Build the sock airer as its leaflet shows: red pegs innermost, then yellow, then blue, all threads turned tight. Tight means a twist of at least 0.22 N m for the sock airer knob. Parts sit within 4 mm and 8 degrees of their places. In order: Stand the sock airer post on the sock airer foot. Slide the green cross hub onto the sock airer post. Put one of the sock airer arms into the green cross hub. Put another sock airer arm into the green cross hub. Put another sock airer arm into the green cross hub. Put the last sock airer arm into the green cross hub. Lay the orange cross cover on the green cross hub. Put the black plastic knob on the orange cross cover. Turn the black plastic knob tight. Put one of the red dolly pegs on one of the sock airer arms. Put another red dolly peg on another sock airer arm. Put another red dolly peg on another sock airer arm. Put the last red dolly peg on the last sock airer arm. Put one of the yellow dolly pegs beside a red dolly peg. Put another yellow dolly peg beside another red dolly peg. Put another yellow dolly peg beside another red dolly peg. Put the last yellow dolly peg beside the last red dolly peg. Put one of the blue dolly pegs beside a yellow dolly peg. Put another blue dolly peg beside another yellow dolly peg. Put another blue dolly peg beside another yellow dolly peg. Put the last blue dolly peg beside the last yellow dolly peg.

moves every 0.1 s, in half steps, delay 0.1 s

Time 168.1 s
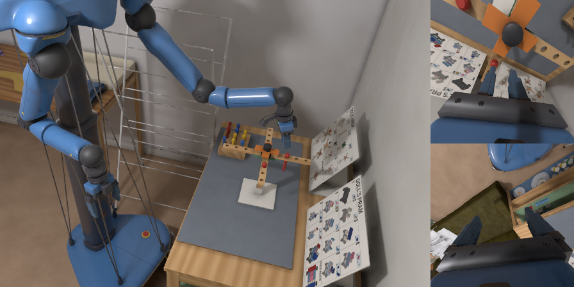C539 R420760474511599492558500581094e348701525 L589728544524597502492500600030e502687568

L450516592502486496500
L452524590502486496500
L452528588502488496500
L450528588502488496500
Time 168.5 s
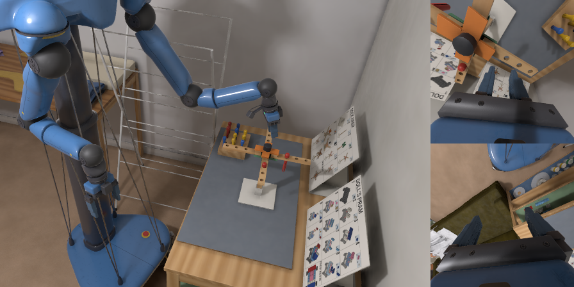C539 R420760474511599492558500581094e348701525 L578731564527596505483500598033e491700578

L450530588502486496500
L452532586502486496500
L452532586502488496500
L452532586502488498500
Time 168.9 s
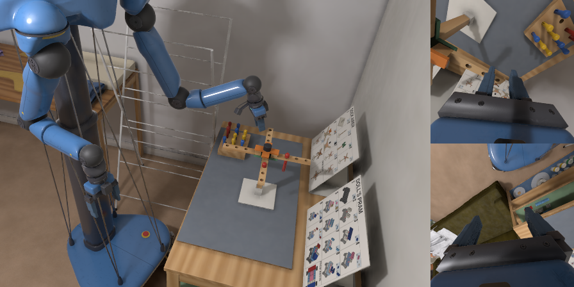C539 R420760474511599492558500581094e348701525 L569737581529595508474500597033e477709586

L451534584502486498500
L453534584502486496500
L451536584502486496500
L451536584502486498500
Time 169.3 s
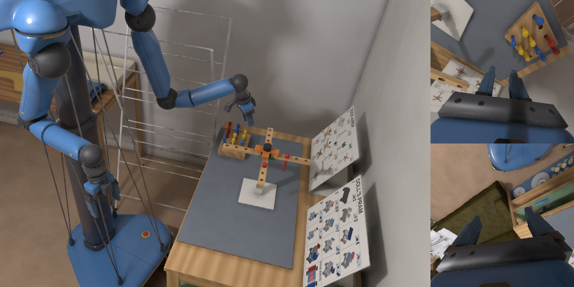C539 R420760474511599492558500581094e348701525 L557745602531594512464500593033e464713592

L453538584502488498500
L453542582502488496500
L455548578502486498500
L457552574502488498500
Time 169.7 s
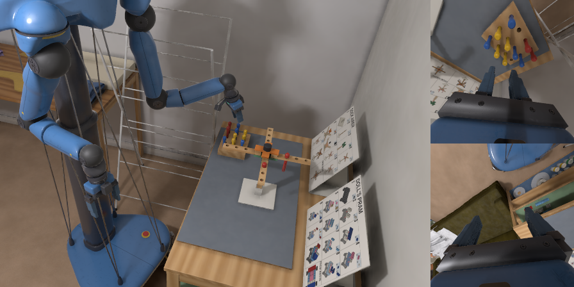C539 R420760474511599492558500581094e348701525 L546755620532594516455501589033e452716594

L465558562502490498500
L472560547502492498500
L483552531502494500500
L491542514
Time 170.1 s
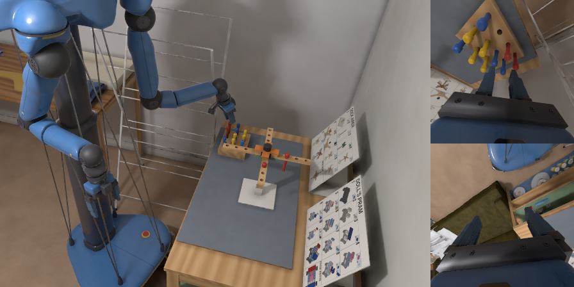C539 R420760474511599492558500581094e348701525 L539767633532593519449500586033e446717594

L496530506
L498520502
L500510500
hold
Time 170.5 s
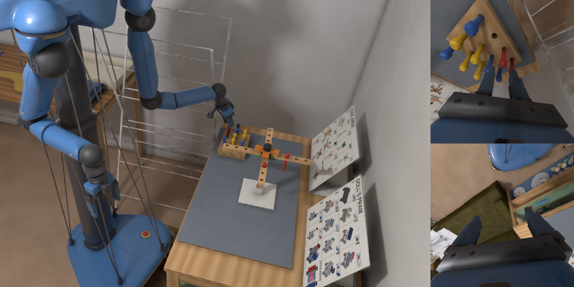C539 R420760474511599492558500581094e348701525 L538773634531593519448500585033e445717594

hold
L500512498500500498500
L500524498
L500524500
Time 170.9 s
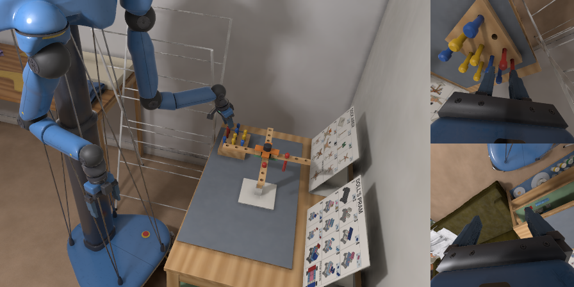C539 R420760474511599492558500581094e348701525 L538775634532593519448500585033e445717593

L500518500
L500514500502500500500
L500510500
hold
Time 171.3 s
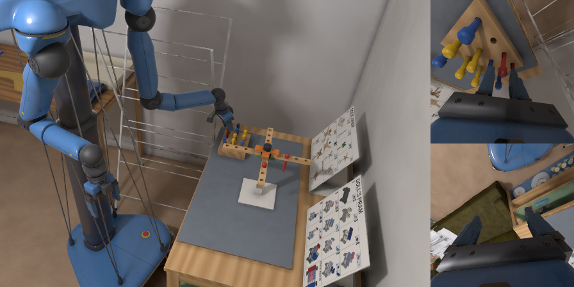C539 R420760474511599492558500581094e348701525 L538779634532593520448500585033e445717593

hold
L500498500500500498467
L500500500
L500500500500500500500
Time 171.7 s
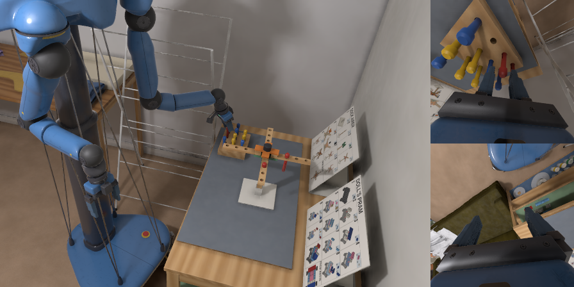C539 R420760474511599492558500581094e348701525 L538779634533592520448500585033e445717593

L500500500
hold
hold
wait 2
L500476500
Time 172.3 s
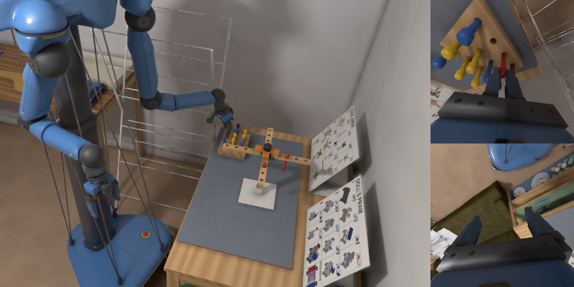C539 R420760474511599492558500581094e348701525 L538780634532592520448500585018e445717593

L500450500
L502428494
L507412488
L517408471500504500500
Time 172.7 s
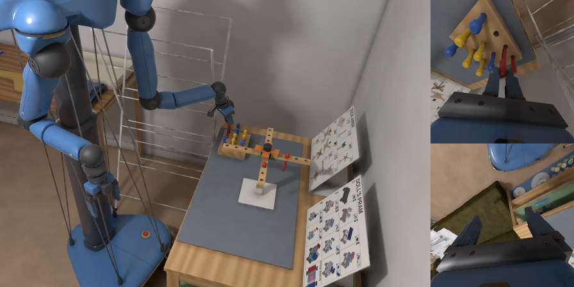C539 R420760474511599492558500581094e348701525 L539767633533592520448500585018e445717593

L526412455500506500500
L534420445498506500500
L537426436498506500500
L539432430500508498500
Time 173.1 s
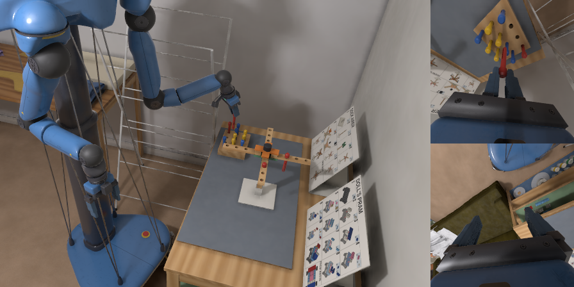C539 R420760474511599492558500581094e348701525 L545749623534592518451500587018e449716594

L541436428500508498500
L541438426498508498500
L543438426498508500500
L543440426500508500500
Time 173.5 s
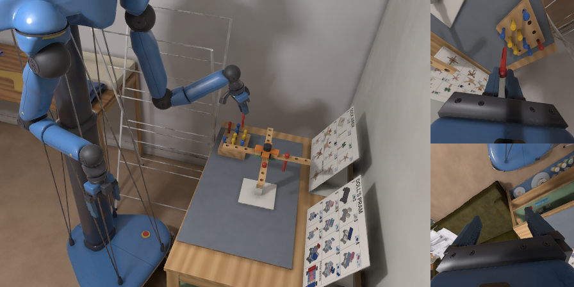C539 R420760474511599492558500581094e348701525 L553734607536592516456501590018e459715593

L543442424500508500500
L545444422500508498500
L545444424500508498500
L543446422498508500500
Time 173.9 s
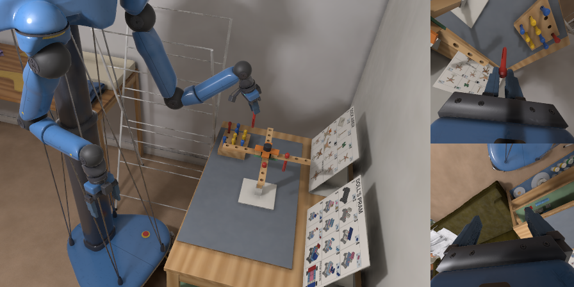C539 R420760474511599492558500581094e348701525 L563722590537592515462501592018e472711589

L543448420498508500500
L543456420500508500500
L541466424500508502500
L533486435500506504500
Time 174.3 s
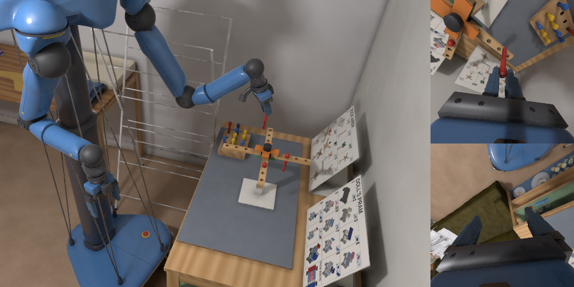C539 R420760474511599492558500581094e348701525 L573711572537592512467501594018e485704581

L524508449500504504500
L513522469500504502500
L504526490
L500522500
